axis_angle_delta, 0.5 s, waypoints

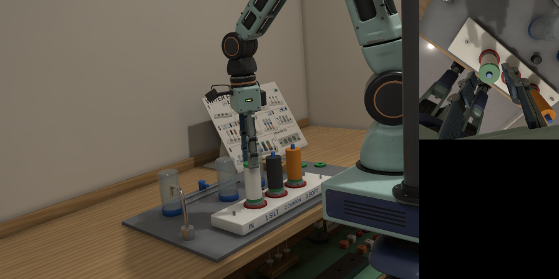R 377 58 1037, 0 0 -100, 81 -58 0, 52. Base. Camera -392 891 1353, 72 -66 -22, -69 -72 -11

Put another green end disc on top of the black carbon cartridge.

position: 0.6 -2.0 2.7; gripper: 5.2
